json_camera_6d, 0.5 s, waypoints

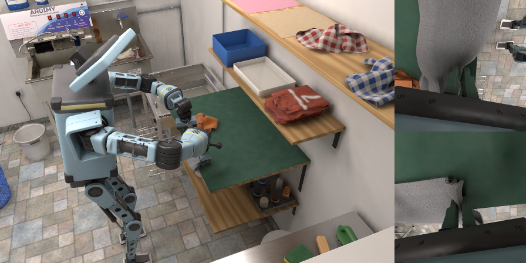R 26 158 1669, 1 64 77, 31 73 -61, 8. L -47 25 1842, 13 76 63, -99 16 2, 8. Base. Camera 2092, -5 -77 -64
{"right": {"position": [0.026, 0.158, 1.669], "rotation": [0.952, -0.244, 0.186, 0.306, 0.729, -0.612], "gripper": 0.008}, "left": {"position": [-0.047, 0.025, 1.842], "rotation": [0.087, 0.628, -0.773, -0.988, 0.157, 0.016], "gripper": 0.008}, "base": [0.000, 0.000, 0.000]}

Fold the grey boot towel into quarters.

{"right": {"position": [0.021, 0.157, 1.665], "rotation": [0.952, -0.238, 0.191, 0.305, 0.729, -0.613], "gripper": 0.005}, "left": {"position": [-0.066, 0.025, 1.836], "rotation": [0.166, 0.618, -0.768, -0.977, 0.207, -0.044], "gripper": 0.003}, "base": [0.000, 0.000, 0.000]}
